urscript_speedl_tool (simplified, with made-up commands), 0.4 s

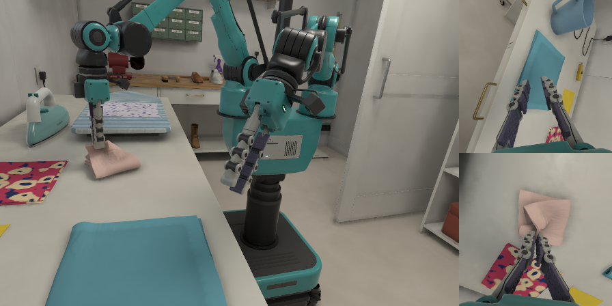R -324 264 732, -1 100 0, 60 0 -80, 3. L 26 197 422, -36 77 -53, -42 -64 -64, 26. Camera 1136, 3 35 94, 100 -8 0

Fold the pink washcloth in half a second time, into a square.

right: speedl(in_tool([0.040, -0.039, 0.046, -0.22, 0.00, 0.00]), a=5)
right: rq_move(244)
left: speedl(in_tool([0.000, -0.001, -0.002, 0.00, 0.00, 0.00]), a=5)
left: rq_move(197)
